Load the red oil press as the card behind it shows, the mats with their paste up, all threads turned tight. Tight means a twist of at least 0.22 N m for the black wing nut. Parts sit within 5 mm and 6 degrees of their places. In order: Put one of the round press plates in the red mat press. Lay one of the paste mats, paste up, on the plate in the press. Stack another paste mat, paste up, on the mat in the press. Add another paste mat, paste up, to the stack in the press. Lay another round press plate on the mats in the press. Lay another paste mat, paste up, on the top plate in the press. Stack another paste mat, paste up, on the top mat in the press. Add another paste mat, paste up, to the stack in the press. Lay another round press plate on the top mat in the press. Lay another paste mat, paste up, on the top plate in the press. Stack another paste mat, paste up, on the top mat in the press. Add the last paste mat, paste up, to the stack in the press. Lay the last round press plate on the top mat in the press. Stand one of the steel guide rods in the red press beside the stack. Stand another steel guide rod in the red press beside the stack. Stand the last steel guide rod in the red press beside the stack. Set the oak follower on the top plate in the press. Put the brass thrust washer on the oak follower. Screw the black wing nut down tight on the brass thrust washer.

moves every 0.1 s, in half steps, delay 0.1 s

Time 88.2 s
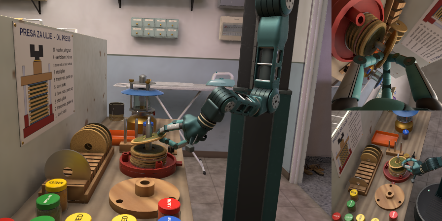C511 R500570483414533539470406513006t500483653i507504650m493504650e593538508

R496512501490500478500t500499500i502501500m498501500
R496502501493498485500t500498499i503501500m497501500
Rt500497499i504502500m497502500
R500500500
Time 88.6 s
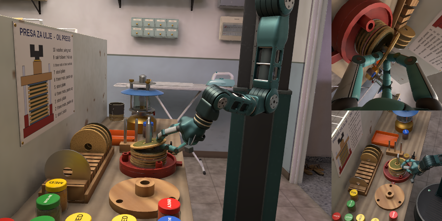C511 R500573484418545536459411518012t500479653i510506650m490506650e592538506

Ri501501500
R500500500499502498500
R498506501494502487500
R500510500490500478500
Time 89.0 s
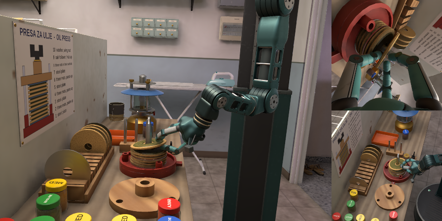C511 R500573484419546536458411519016t500477653i511506650m489506650e591538506

R515504493491498479500
R532498485494500489500t500501499i504502502m495503502
R535482482490506498500t500505498i499500500m500500501
R526470484483510501500t500510496i493496497m507496497
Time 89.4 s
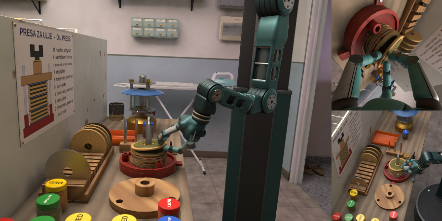C511 R504574482425557533448418524018t500478652i512507651m487507650e591538506

R504468479474514503500t500515494i485491491m515491491
R481476469468518505500i486492491m515491491
R459482458465520505500t500496503i508505504m492504504
R449488449465518505500
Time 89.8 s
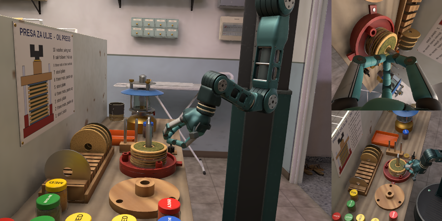C511 R503568476427561530454423545000t500490648i506503647m494504647e587538504

R438490442465518505500i509505505m492505505
R434490437464518506500
R429490437463516504500
R425490435464516503500
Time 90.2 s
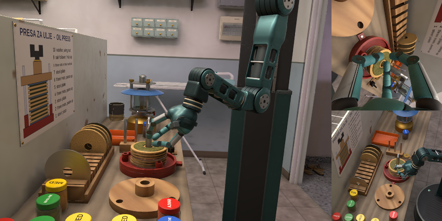C511 R489566462428566522465439571017t500483652i515508652m485508653e577536497

R422490434464516503500
R423492433464516503500
R424494438464516503500
R426494439464516503500
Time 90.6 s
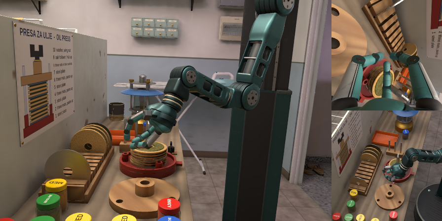C511 R475565450429569515475456586018t500483652i515509653m485509653e564531490

R429496444463518504500
R432500447463518504500
R438506458464518503500
R443510467466518502500
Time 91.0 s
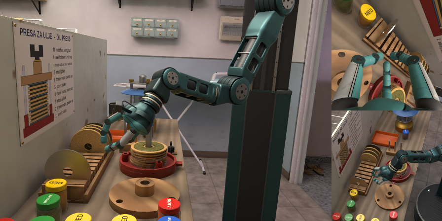C511 R458564437429571505489482598018t500483652i515509653m485509653e554525485

R455516479468516502500
R467520491473514501500
R484516500486510501500
R494506502496504501500
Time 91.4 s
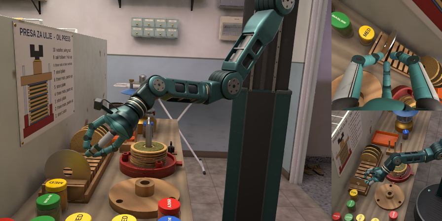C511 R451567434429571500499499600018t500483652i515509653m485509653e550523484

hold
hold
R487514500
R474526500t500502501i497499500m503498500
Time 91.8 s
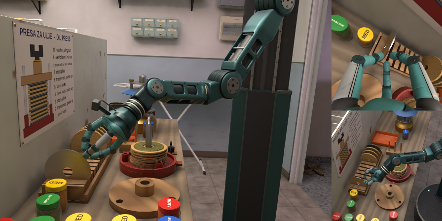C511 R450569435429571500500500600018t500483652i515509653m485509653e549522484

R467532501t500504501i496497500m505497500
R470530501t500505500i495497500
R481520502t500506500i495497500m505497500
Rt500506500i495497500m505497500
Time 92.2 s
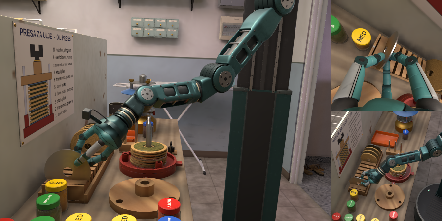C511 R444575435429571500500500600007t500488653i510506653m490506653e542516481

R501500502497500500500t500503500i495497500m505497500
Rt500500499i494497499m501500499
R500500500500500500500t500509495i490494494m510494494
Rt500522487i477487482m524486481
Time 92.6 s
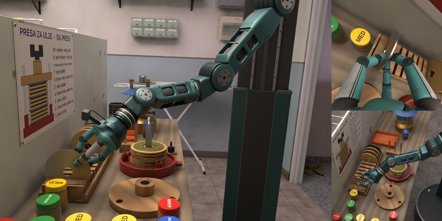C511 R444575435429571500500500600001t500488653i506504653m493504652e542517482

Rt500533478i467481468m535480467
Rt500534475i465480464m536479463
Ri466480465m535480464
Rt500533476m535480465
Rt500532477
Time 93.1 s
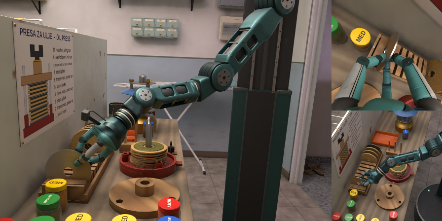C511 R444575435429571500500500600000t500490652i505503652m495503651e542516482

R500496500i467480466
hold
Ri466480464m535480464
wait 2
R500476500
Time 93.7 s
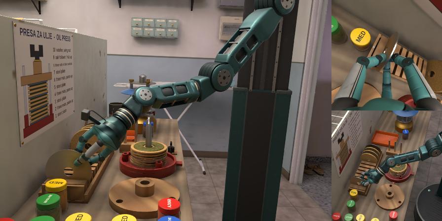C511 R444575435429571500500500600000t500490652i505503651m495503651e542517482

R500452500
R501434502504498502500
R504434502510496502500
R505444503519492505500
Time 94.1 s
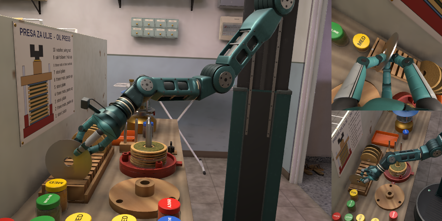C511 R445563435429570501499497600000t500490652i505503651m495503651e544518482

R506460508529490507500
R513472516535488508500
R520476522537488508500
R527480530536488507500
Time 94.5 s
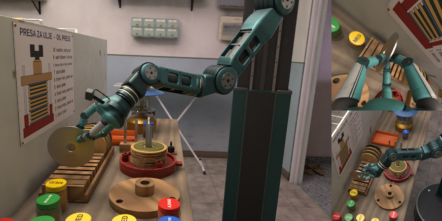C511 R447557438425565511491474596000t500490652i505503651m495503651e546519481

R530482535536488507500
R535484541539488507500
R537484542539490507500
R539484546538492506500
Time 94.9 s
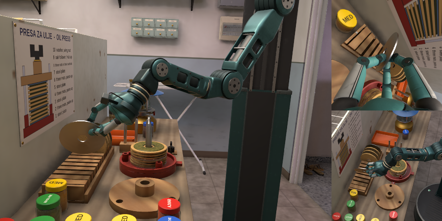C511 R453553447421558520485449585000t500490652i505503651m495503651e552524483

R540486547538492506500
R544486549538490506500
R547486549538490506500
R551486551538492506500
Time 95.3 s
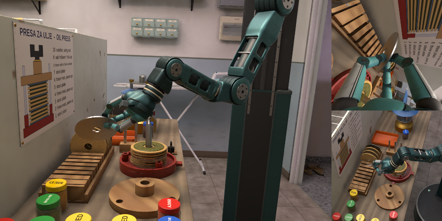C511 R462550457417548529482428567000t500490652i505503651m495503651e560529486

R555486553539492507500
R561486554541492506500
R565486556539494504500
R572488555538494503500
